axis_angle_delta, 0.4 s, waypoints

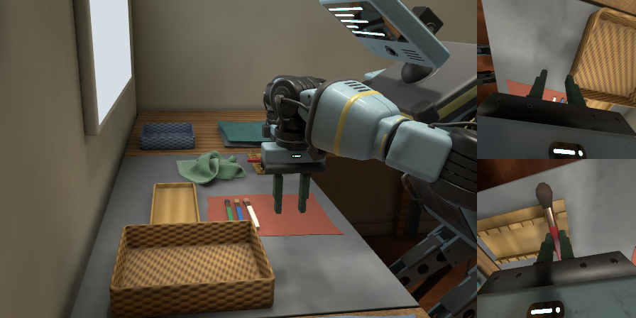R 412 -306 41, 0 -1 -100, 0 100 -1, 13. L 510 245 131, -1 1 -100, 100 0 -1, 36. Base. Camera 720 987 472, -14 -94 -31, -99 14 2

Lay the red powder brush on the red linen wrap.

right position: 2.4 7.2 2.7; rotation: 0.01 0.01 1.00 20.4; gripper: 0.8
left position: 0.0 0.0 0.0
